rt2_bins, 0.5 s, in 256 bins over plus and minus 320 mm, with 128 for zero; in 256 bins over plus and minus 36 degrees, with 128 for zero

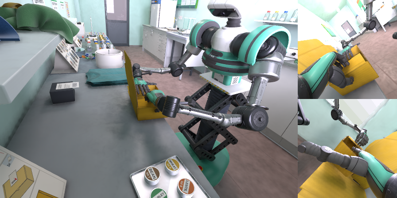R 476 -108 780, 5 45 -89, -5 89 45, 96, tips 122 1 32, 26 142 100, 4 153 102, -18 145 97, -39 122 87. L 482 97 855, -2 -50 -86, 4 86 -50, 42, tips 15 -19 124, 21 -75 125, 4 -77 126, -13 -75 122, -28 -76 109. Base. Camera 733 662 1244, -31 -81 -50, -95 32 7

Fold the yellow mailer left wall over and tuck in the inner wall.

0 128 119 129 69 144 109 0 128 128 128 128 128 128 128 128 128 128 128 128 128 128 128 128 127 123 195 125 127 154 128 128 128 128 129 128 128 129 127 128 128 128 128 128 128 128 128 128
